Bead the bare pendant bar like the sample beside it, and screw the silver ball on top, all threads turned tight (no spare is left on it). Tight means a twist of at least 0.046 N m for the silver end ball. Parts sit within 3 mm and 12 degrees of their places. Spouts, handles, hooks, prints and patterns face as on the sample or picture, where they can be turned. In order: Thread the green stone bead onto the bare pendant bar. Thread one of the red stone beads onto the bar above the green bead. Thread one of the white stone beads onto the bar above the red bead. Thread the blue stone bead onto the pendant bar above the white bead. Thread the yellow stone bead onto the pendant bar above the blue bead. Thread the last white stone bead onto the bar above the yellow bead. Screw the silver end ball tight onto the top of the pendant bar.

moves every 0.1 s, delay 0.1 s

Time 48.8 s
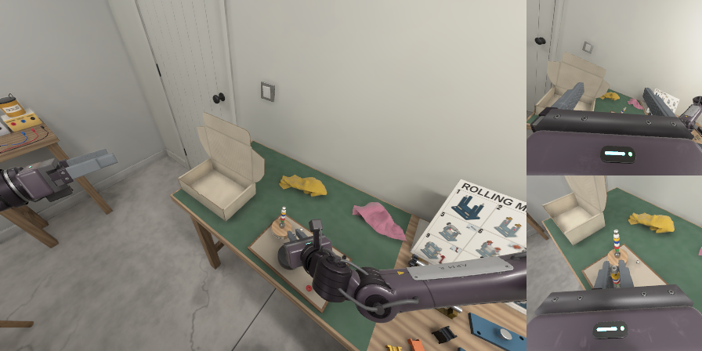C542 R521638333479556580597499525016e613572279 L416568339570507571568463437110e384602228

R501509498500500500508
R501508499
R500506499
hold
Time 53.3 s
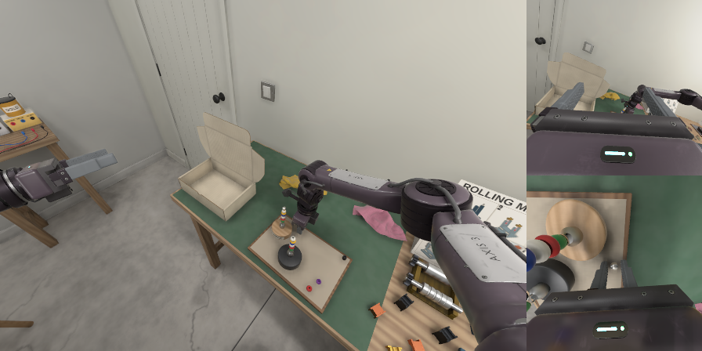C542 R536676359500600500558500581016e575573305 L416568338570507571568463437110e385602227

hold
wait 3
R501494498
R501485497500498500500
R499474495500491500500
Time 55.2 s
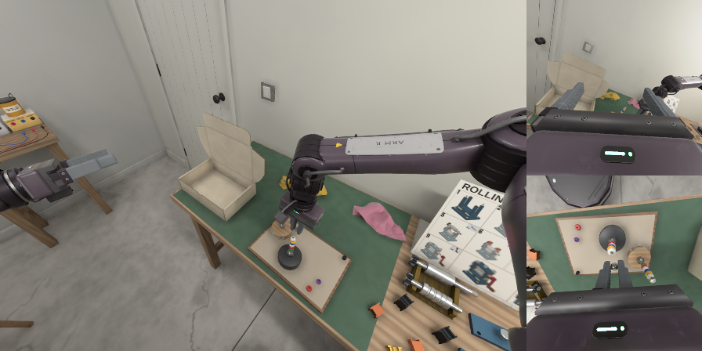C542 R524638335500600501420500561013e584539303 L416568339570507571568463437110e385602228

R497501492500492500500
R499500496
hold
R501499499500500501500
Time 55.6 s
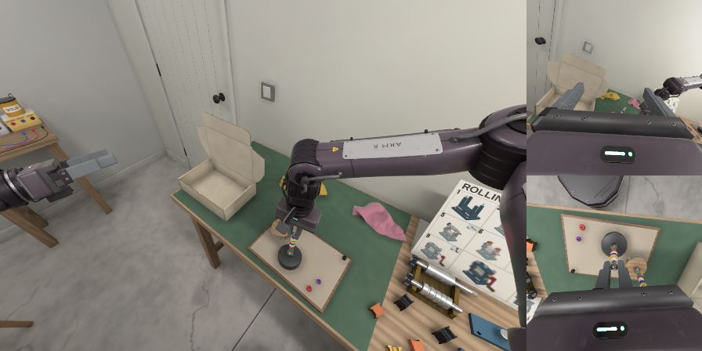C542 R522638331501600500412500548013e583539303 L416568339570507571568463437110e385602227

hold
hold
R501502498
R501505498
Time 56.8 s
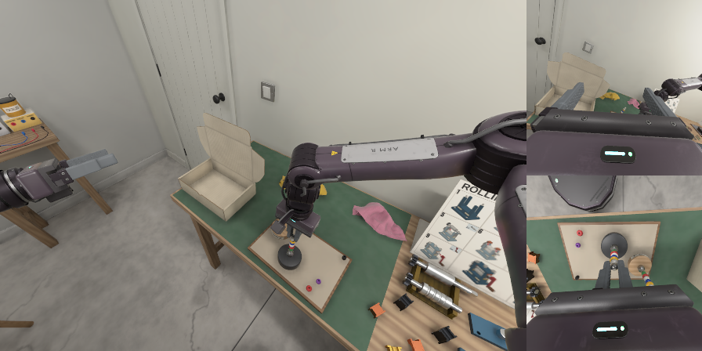C542 R522641331500600500424500565013e583542303 L416568339570507571568463437110e385602228

R500502499500554501500e500509501
R500501499500555501500e497501501
R500501499500555500500
R500501499500555500500e498500501
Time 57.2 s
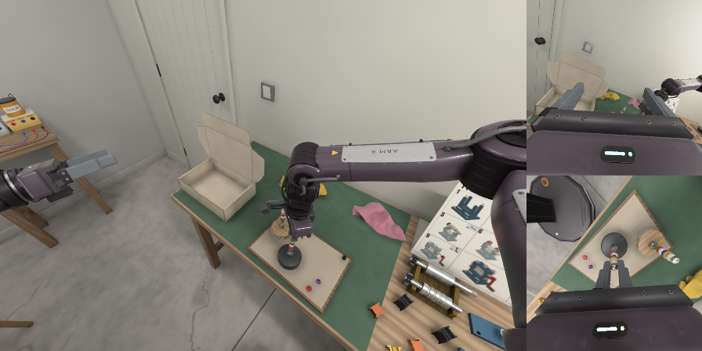C542 R521641331500600500493500600013e584544304 L416568339570507571568463437110e385602228

R501501499500555501500
R501501499500555501500e499500500
R501501499500555500500e497499501
R501501499500554500500
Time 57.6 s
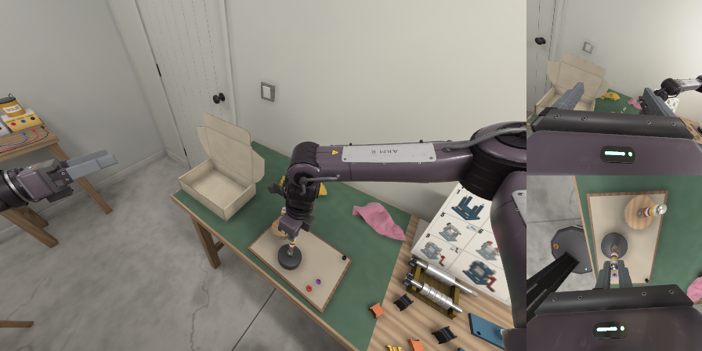C542 R522641332500600500570500572013e584544303 L416568339570507571568463437110e385602228

R501501499501555500500e498501501
R501501499501555500500
R501501499500555501500e499500500
R501501498500555501500e499498500
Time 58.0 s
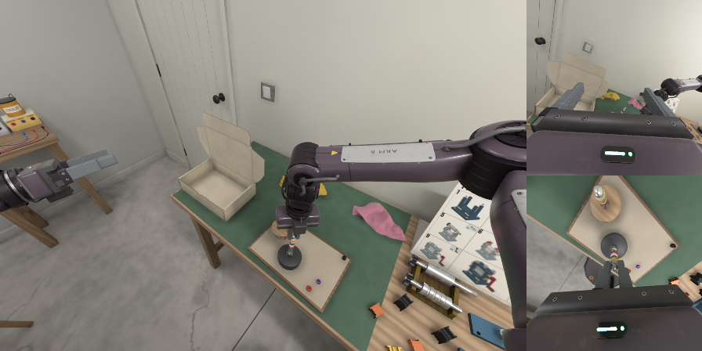C542 R522641332501600500600499497013e584545304 L416568339570507571568463437110e385603228

R501501498500555500500e498502501
R501501498500555500500e498501501
R501501498500555500500e498502501
R501501498500555500500e497499501
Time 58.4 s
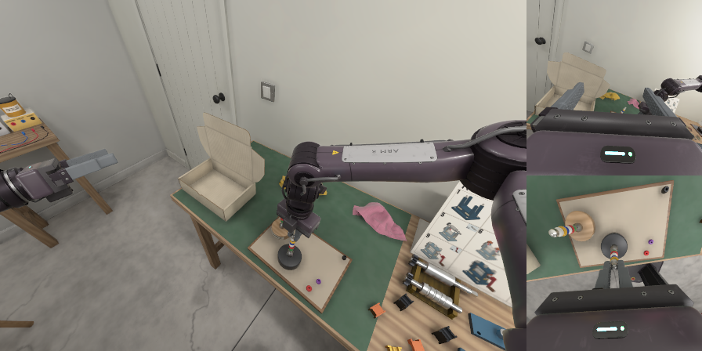C542 R522641331501600500564500423013e584544303 L416568339570507571568463437110e385602228

R500501498500555501500
R500501498500554501500e500500500
R500501498500554500500e497498501
R500501498500555500500e498502501
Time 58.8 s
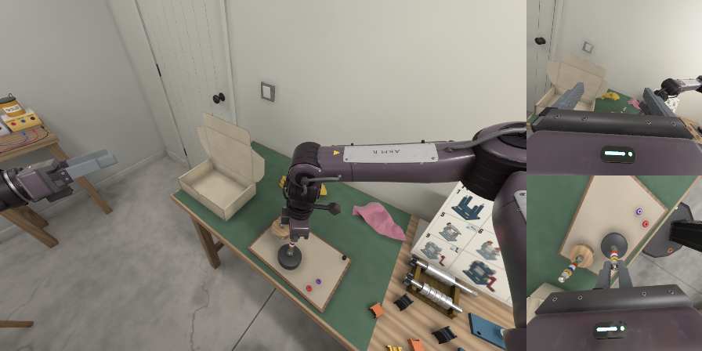C542 R522641331500600500487500401013e585544303 L416568339570507571568463437110e385602228

R500501498500555500500e498500501
R500501498500555500500
R500501498500555501500e500510501
R500501498500553501500
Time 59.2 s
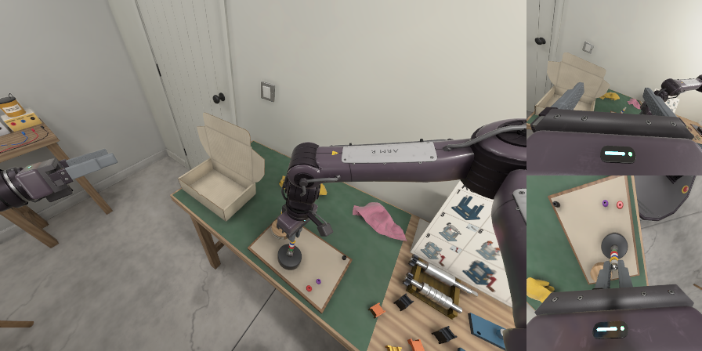C542 R522641331501600500417501444013e584545303 L416568339570507571568463437110e385602228

R500501498500544501500
R500501498500533500500
R500501499500519500500
hold
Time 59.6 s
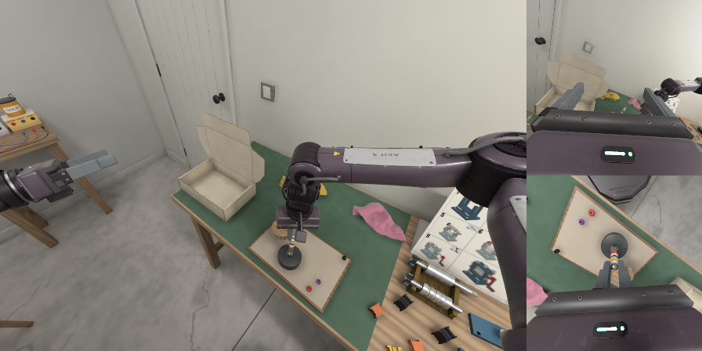C542 R522641331501600500400501507013e586549303 L416568339570507571568463437110e385603227

hold
hold
R500501498500500501508
hold
hold
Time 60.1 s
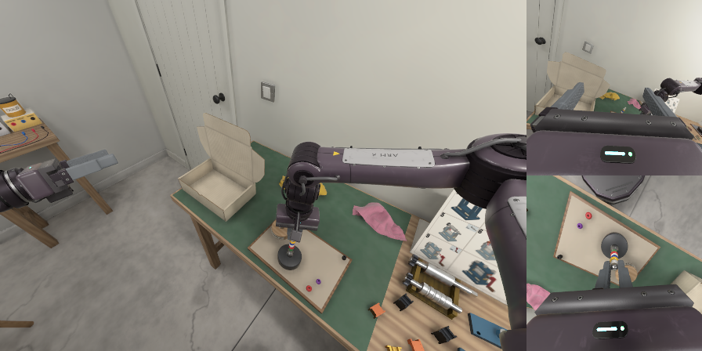C542 R522641331500600500401500513013e586549303 L416568339570507571568463437110e385603228

hold
R501500499
hold
R502499499500493500500e496495501
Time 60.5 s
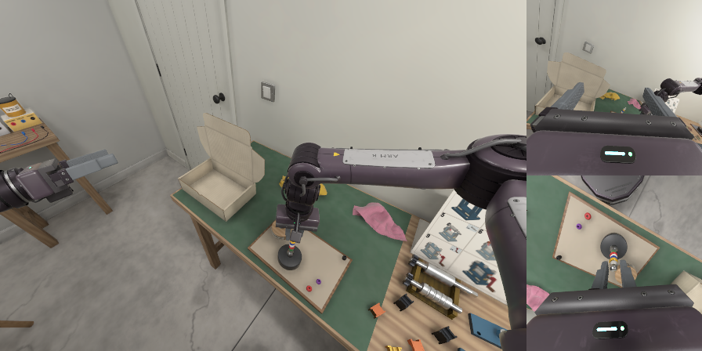C542 R522642331500600500401500513021e586550303 L416568339570507571568463437110e385602227

R502499499500480500500
R501499499500466500500
R500499499500454500500
R500499499500448500500e495489501
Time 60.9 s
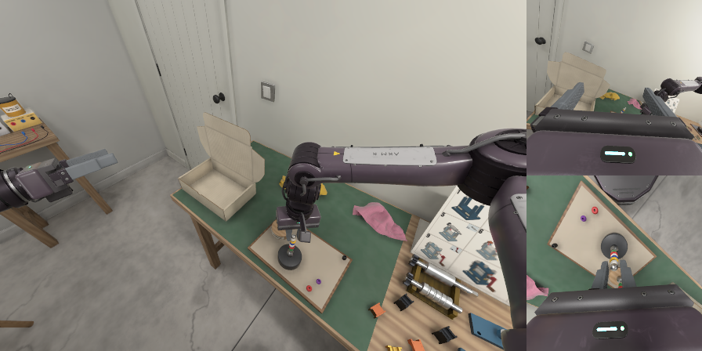C542 R522641331500600500401500484021e585547303 L416568339570507571568463437110e385602228

R501500499500446500500
R502500499500446500500e495487500
R502499499500446500500
R501499500500446500500
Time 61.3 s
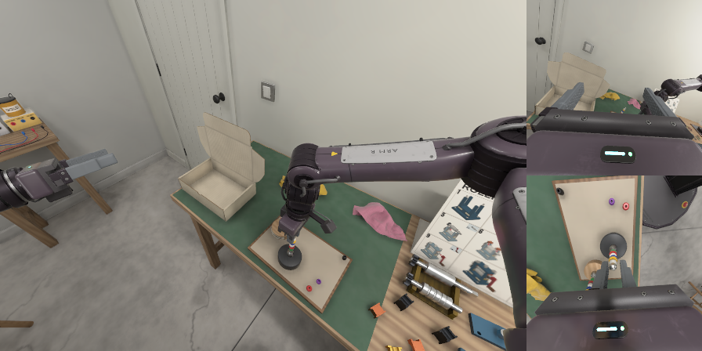C542 R522641331500600500445500417021e584542303 L416568339570507571568463437110e385602228

R501499499500446500500e494488500
R501499499500446500500
R501500499500446500500
R501500499500446500500e493486499
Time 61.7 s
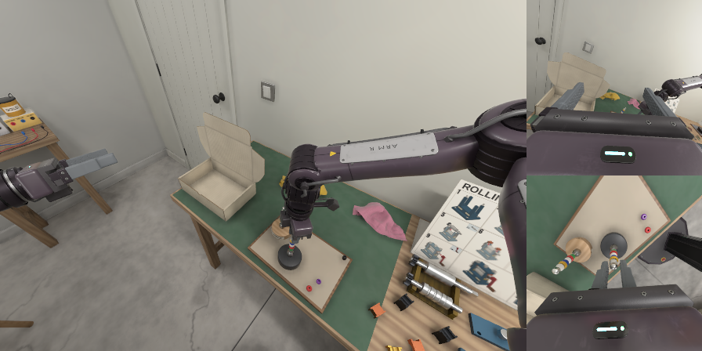C542 R522641331501600500525500403021e581537303 L416568339570507571568463437110e385602228

R501499499500446501500
R501499499500446500500
R501500499500446500500e497496500
R501499499500446500500e501504501
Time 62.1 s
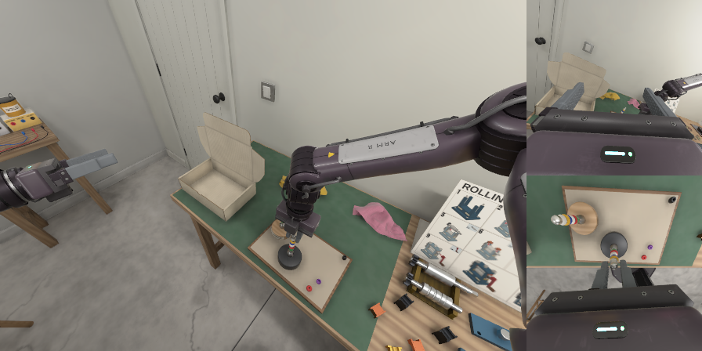C542 R522641331501600500588500453021e578531303 L416568339570507571568463437110e385602228

R502500499500446500500
R501500500500446501500e499502501
R500499499500445500500
R501499499500446500500e499501501
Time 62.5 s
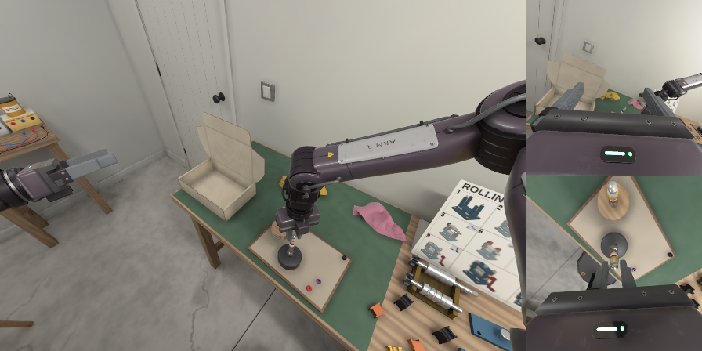C542 R522641331500600500594500534021e579532303 L416568339570507571568463437110e385602228

R501499499500446500500e500503501
R502500499500446500500e501504501
R501499499500446500500
R501499499500446500500e498502501
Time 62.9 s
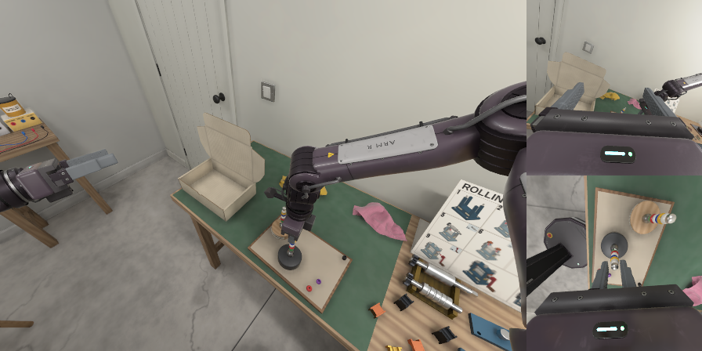C542 R522642331500600500538500593021e579532303 L416568339570507571568463437110e385602228

R501499499500446500500
R501500499499451500500e500502501
R501499499500460500500
R501500499500474501500
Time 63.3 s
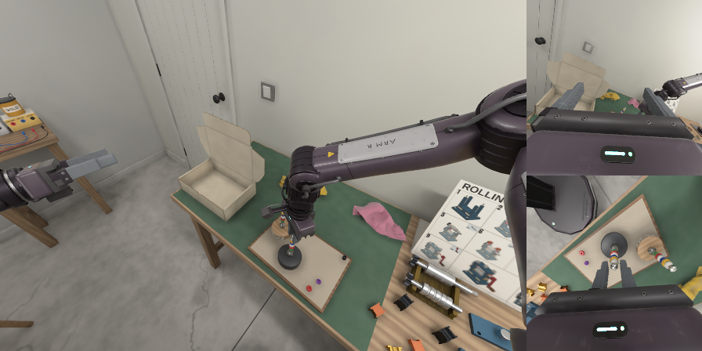C542 R522641331500600500459500591021e578531303 L416568339570507571568463437110e385602228

R501499499500489501500
hold
R501500499500500500500
R501500499500500500489
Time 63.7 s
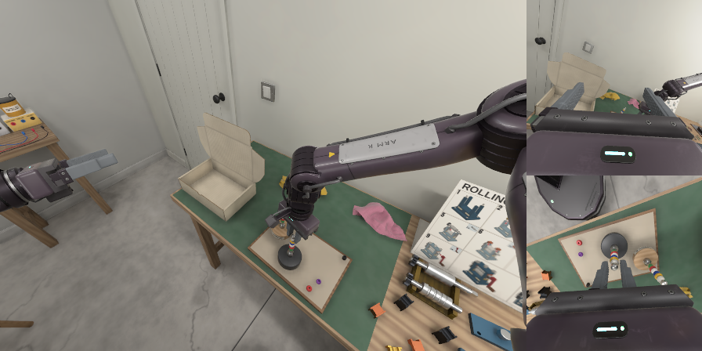C542 R522641331500600500439500579021e578531302 L416568339570507571568463437110e385602228

hold
hold
hold
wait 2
R501500499500507500497
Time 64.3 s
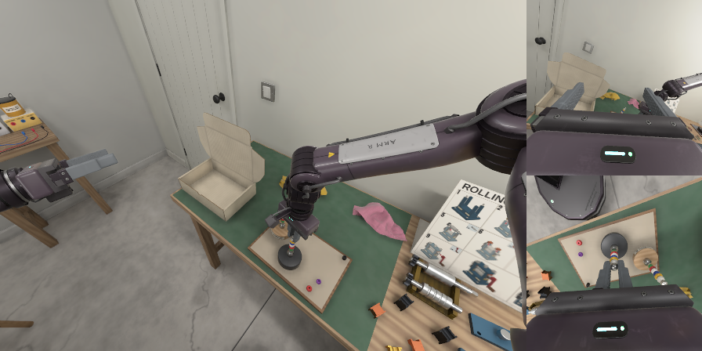C542 R522642331500600500439500579013e578531302 L416568339570507571568463437110e385602227

R501500499500520500497
R501501499500534500497
R501501499500546500497
R501502499500552500497
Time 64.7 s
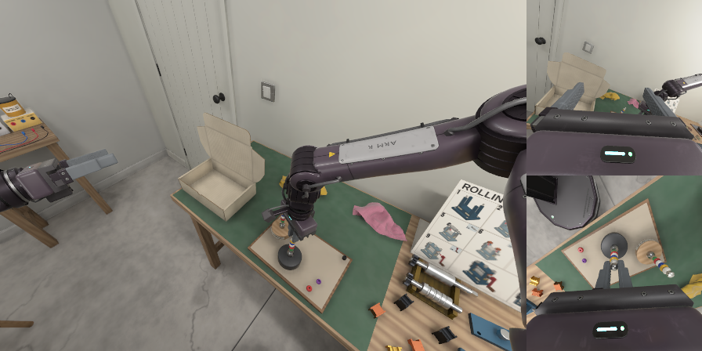C542 R522642331500600500465500594013e580533303 L416568339570507571568463437110e385602228

R501502499500554500497
R501503498500554500497
R501503498500554500505
R501504498500555500500e501514502
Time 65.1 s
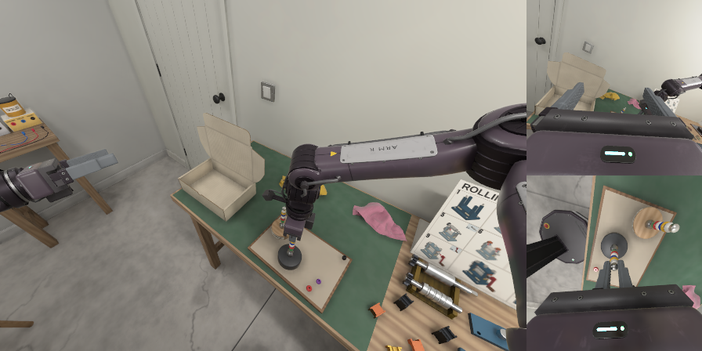C542 R522642331500600500544500590013e583540303 L416568339570507571568463437110e385602228

R501504498500555500500e500512502
R501504498500554500500e503513501
R501505498500554500500e502513501
R501504498500554500500e499504501
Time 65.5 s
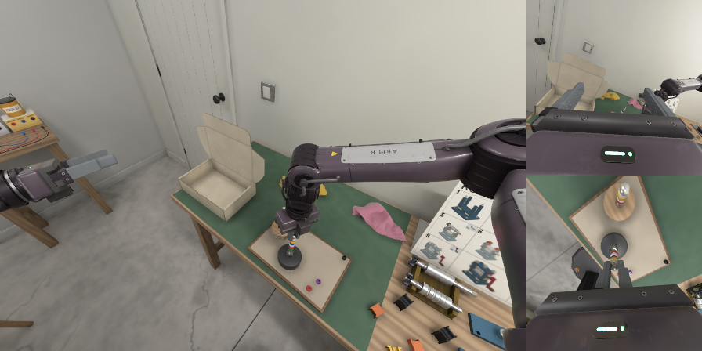C542 R522642332500600500596500528013e584544304 L416568339570507571568463437110e385602228

R501504498500554500500e499502501
R501504498500554500500e499502501
R501504498500554500500e499502501
R500504498500555500500e499501501
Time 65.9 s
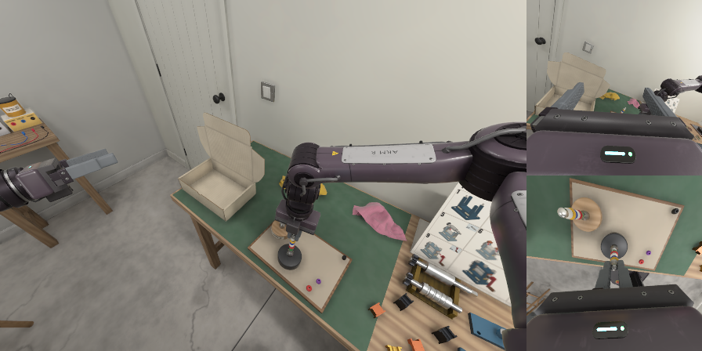C542 R522642332500600500585500447013e585545304 L416568339570507571568463437110e385602228

R500504498500555500500e498500501
R500504498500554500500e500504501
R500504498500554500500e499501501
R500504498500554501500e498503501
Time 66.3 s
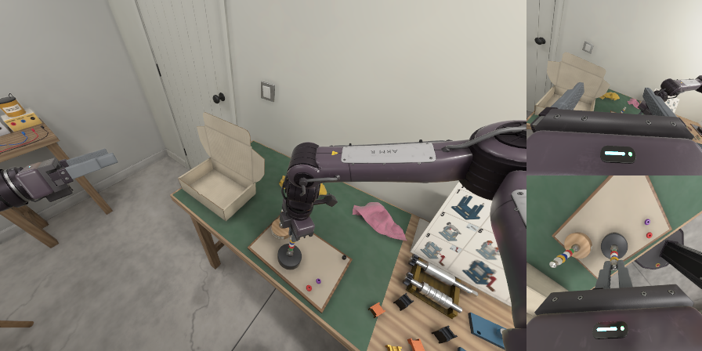C542 R522641332501600500518500402013e584545304 L416568339570507571568463437110e385602228

R500504498500554501500e497501501
R500504499500554500500e499501501
R500504499500554500500e500505501
R500504499500554500500e499502501
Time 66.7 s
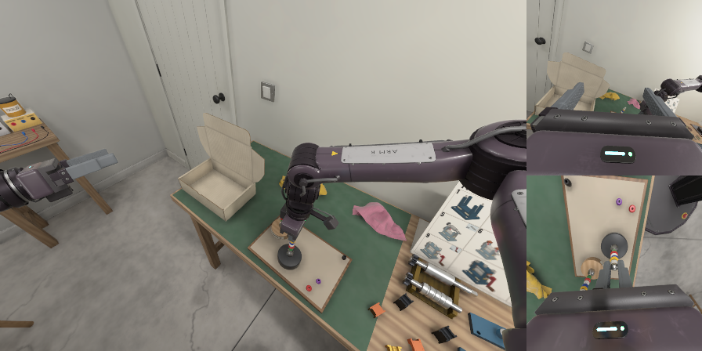C542 R522642332501600500439500421013e584545304 L416568339570507571568463437110e385602228

R500504499500554501500e499505501
R501504499500549501500e503509500
R501504499500540500500e500510501
R501504499500527500500e499509501
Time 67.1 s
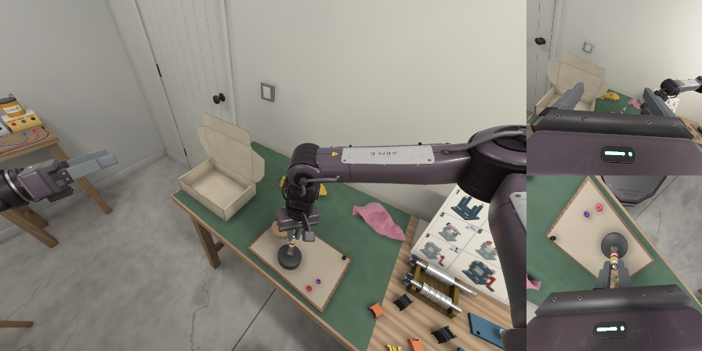C542 R522642332500600500401500489013e585547304 L416568339570507571568463437110e385603228

Re498505501
hold
R501504499500500500500
hold
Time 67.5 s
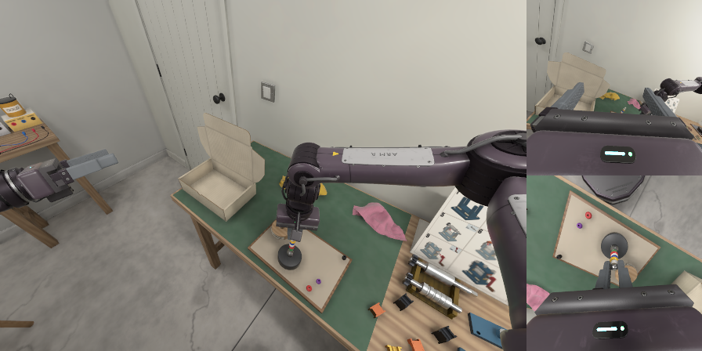C542 R522642332500600500401500513013e585548304 L416568339570507571568463437110e385602228

hold
R501504499500500500510
R501504499500500500508
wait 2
R500499499501492501500
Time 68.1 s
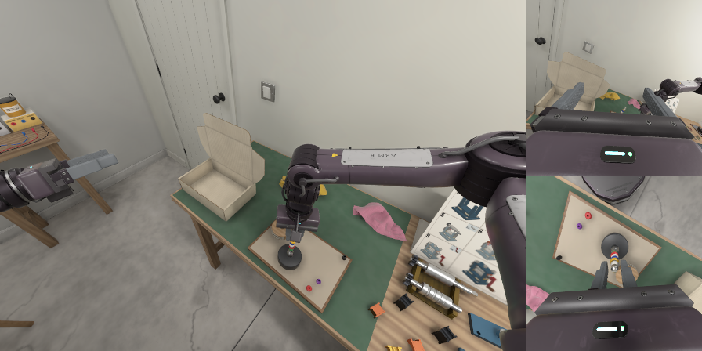C542 R522643331501600499401501513023e585548304 L416568339570507571568463437110e385602228

R500498498500480501500
R501498498500466500500
R501498499500454500500e494489501
R501498499500448500500
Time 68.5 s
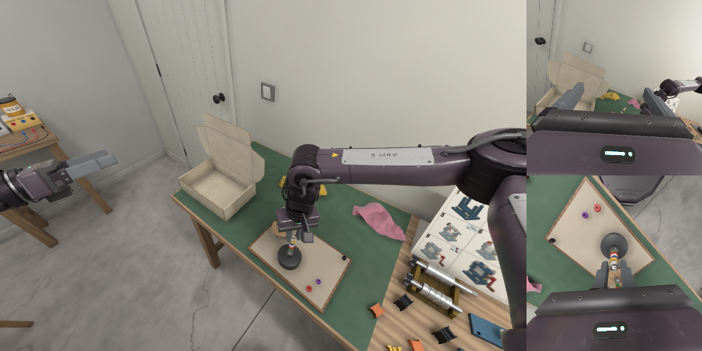C542 R522643331500600500403500474021e585547304 L416568339570507571568463437110e385602228

R501498500500446500500
R501498499500446500500e493488501
R501498499500446500500
R501498499500446500500e493486500
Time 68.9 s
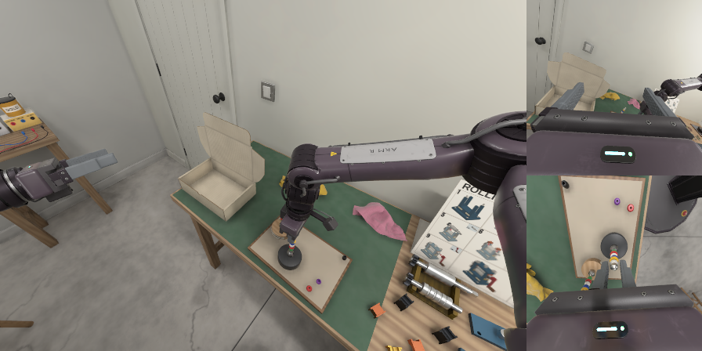C542 R522642331501600500454500411021e583542303 L416568339570507571568463437110e385603227

R502499499500446500500
R501499499500446500500
R501499498500446501500e492487499
R501499499500446501500
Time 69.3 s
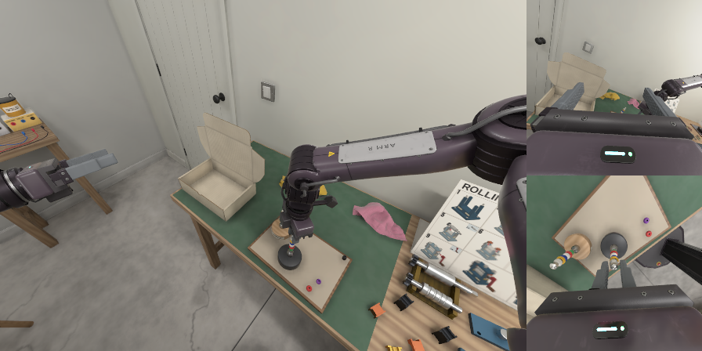C542 R522642331501600500534500406021e581536303 L416568339570507571568463437110e385602228

R501499499500446500500
R501500499500446500500e497496500
R501499499500446500500e501504501
R501500499500446500500
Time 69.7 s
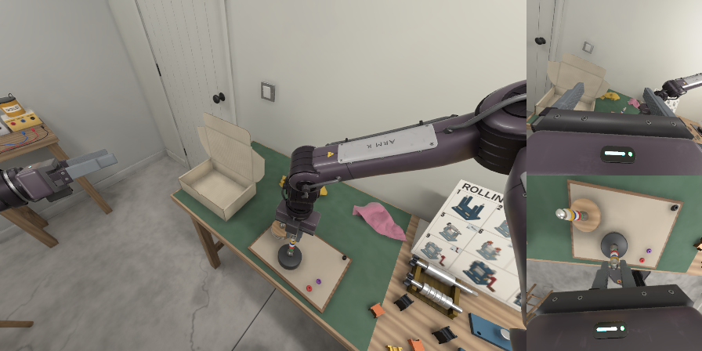C542 R522641331501600500593499463021e578531303 L416568339570507571568463437110e385602228

R501500499500446501500e499502501
R501499499500446501500
R501499499500446500500e499501501
R501499499500445500500
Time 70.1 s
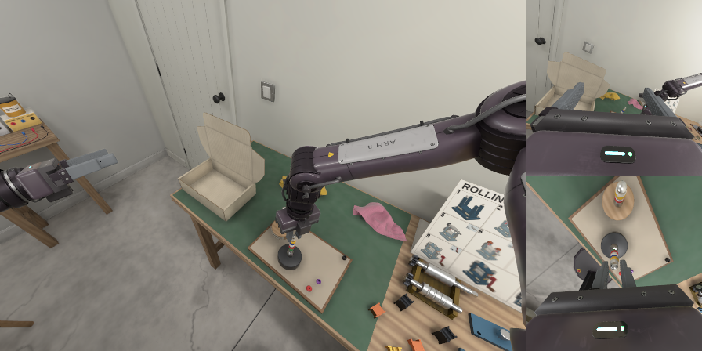C542 R522641331500600500590500544021e578531302 L416568339570507571568463437110e385602228

R501500499500446500500e499502501
R501499499500446500500
R502500499500446500500e500504501
R501499499500446501500
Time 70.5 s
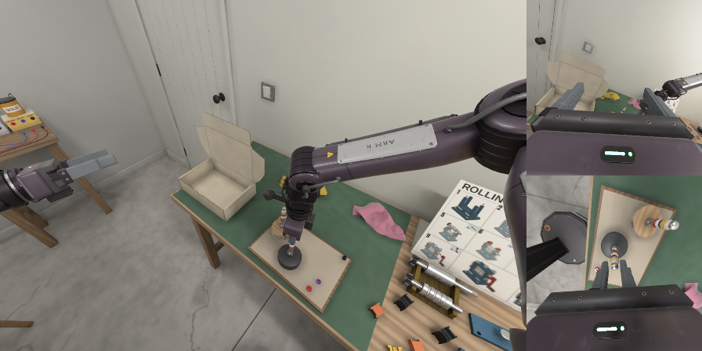C542 R522641331501600500528500596021e578531303 L416568339570507571568463437110e385602227

R501500498500446501500e499503501
R501499499500451500500
R501500499500460500500
R501499499500474500500
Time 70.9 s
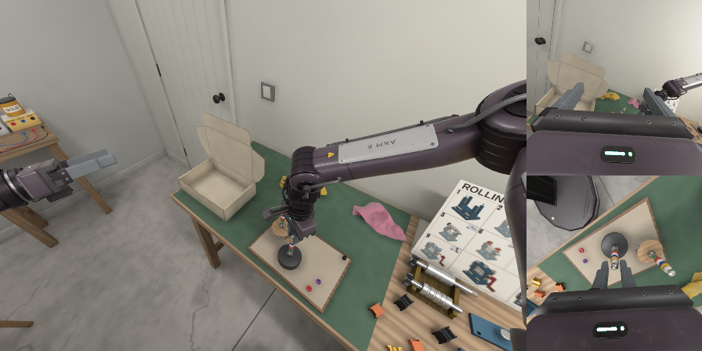C542 R522641331500600500453500588021e578531302 L416568339570507571568463437110e385602228

R501499499500489500500
R501500499
hold
R501500499500500500489
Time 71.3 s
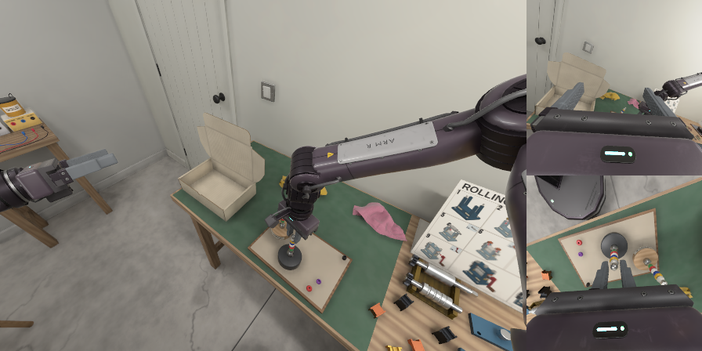C542 R522642331500600500439500579021e577529302 L416568339570507571568463437110e385602228

R501499499
hold
hold
hold
hold
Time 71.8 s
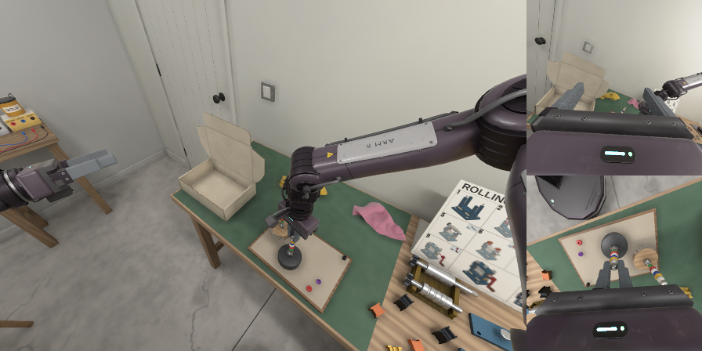C542 R522641331500600500439500579013e577529302 L416568339570507571568463437110e385602228

R501500499500507500500
R501500499500520500497
R501501499500534500497
R501501499500546500497
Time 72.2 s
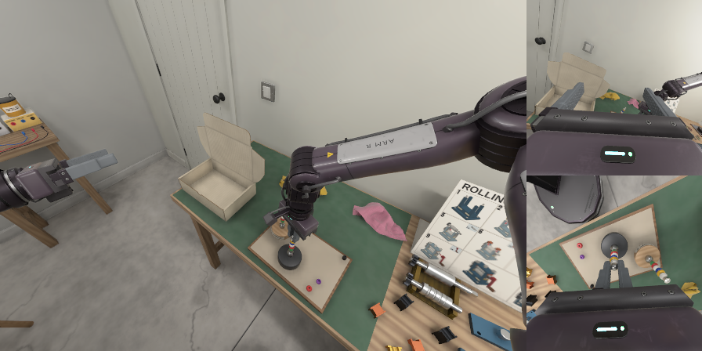C542 R522641331500600500451500587013e578531303 L416568339570507571568463437110e385602228

R501502499500552500505
R501502499500554500500
R501503498501555500500
R501503498501554500500e506513501
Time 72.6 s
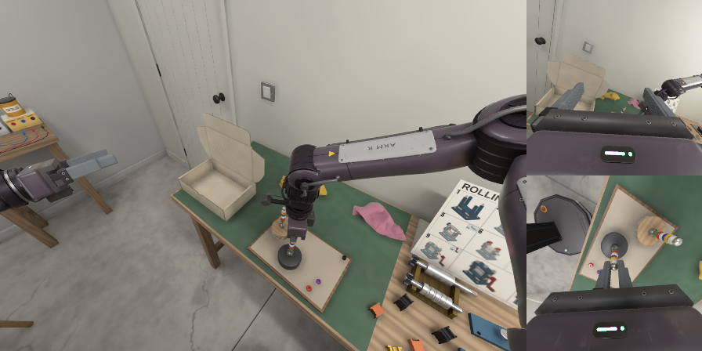C542 R522642331500600500524500597013e581537303 L416568339570507571568463437110e385602228

R501504498500554501500
R501504498500554501500
R501505498500554500500
R501505498499554500500e500514502
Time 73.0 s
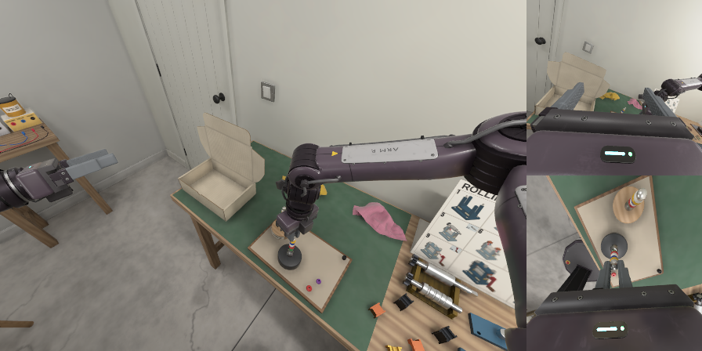C542 R522641332500600501588500547013e584542303 L416568339570507571568463437110e385602228

R501505498499555500500e500506501
R501505498500555500500e499502501
R501505498500554500500e500506501
R501505498500554500500e499502501
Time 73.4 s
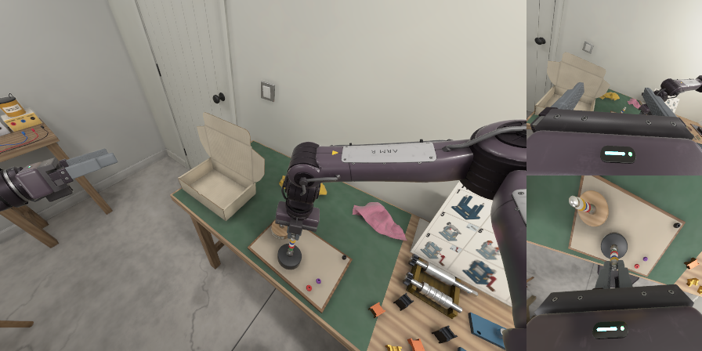C542 R522641332500600500594500466013e584545304 L416567339570507571568463437110e385602228

R501505498500554500500e499502501
R500504498500554500500e499503501
R500504498500554500500e499501501
R500504498500554501500e499504501
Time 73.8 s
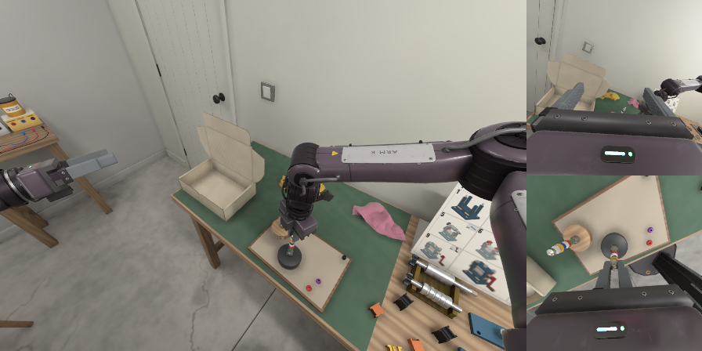C542 R522641332501600500538500407013e584545304 L416568339570507571568463437110e385602228

R500504498500554501500e498501501
R500504498500555500500e499503501
R500504498500554500500e498502501
R500504499500554501500e498503501
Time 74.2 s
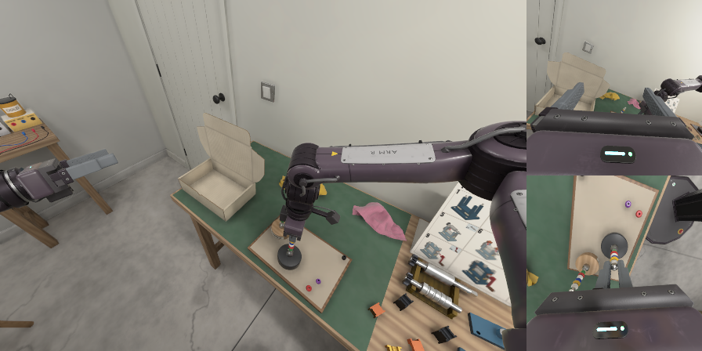C542 R522642332501600500456501410013e584545304 L416568339570507571568463437110e385602228

R500504499500554501500e500508501
R501504499500554501500e503512500
R501504499500549501500e502512500
R501504499500540500500e500509501
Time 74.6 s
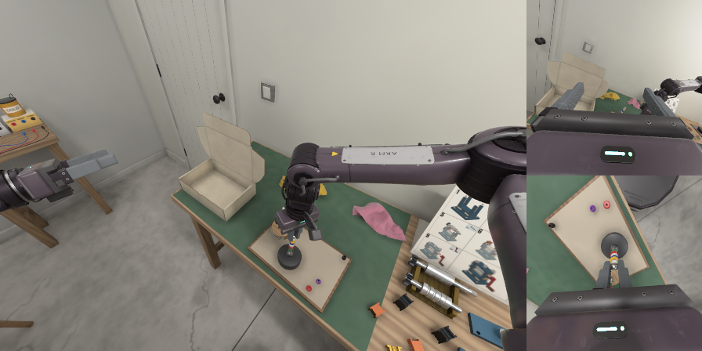C542 R522642332500600500404500472013e585547304 L416568339570507571568463437110e385602228

R501504499500526500500
R501504499500511500500
R501504499500503500500
hold
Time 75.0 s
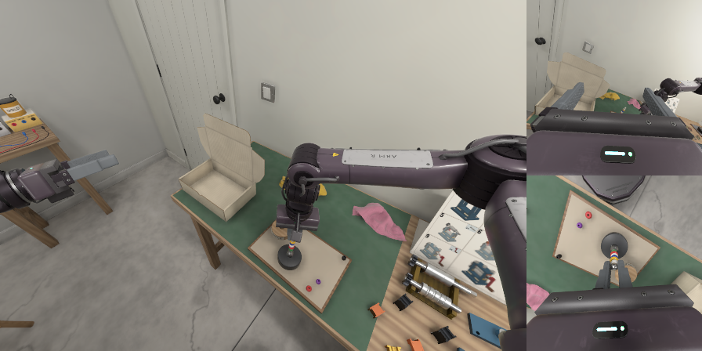C542 R522642332500600500401500513013e586550304 L416568339570507571568463437110e385603228

hold
R501504499500499500510
R501504499500499500508
hold
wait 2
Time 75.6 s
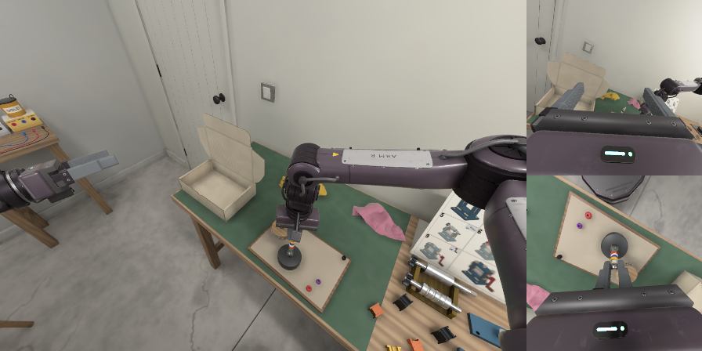C542 R522642332501600500401501513013e586550304 L416568339570507571568463437110e385603228

hold
R501499498500493501500
R501498498500480501500
R501498499500466500500
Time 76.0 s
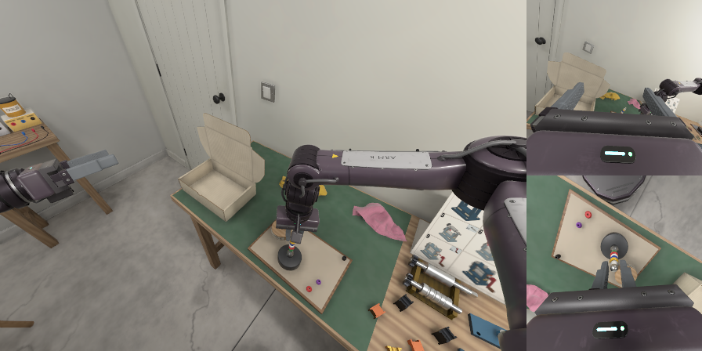C542 R522644331500600499400500509021e586550303 L416568339570507571568463437110e385603227

R500498499500454500500
R501498499500448500500e494489501
R501498499500446500500
R501498499500446500500e495486500
